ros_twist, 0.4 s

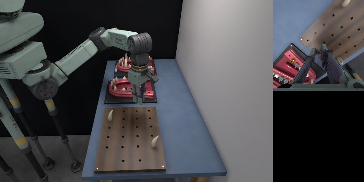R 693 -24 99, 0 0 -100, -55 -83 0, 16. Camera 770 -622 584, -12 80 -59, 99 14 -1

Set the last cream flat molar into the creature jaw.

twist: {linear: {x: 0.060, y: 0.240, z: -0.009}, angular: {x: -0.01, y: 0.00, z: 1.06}}
gripper: {position: 0.000}
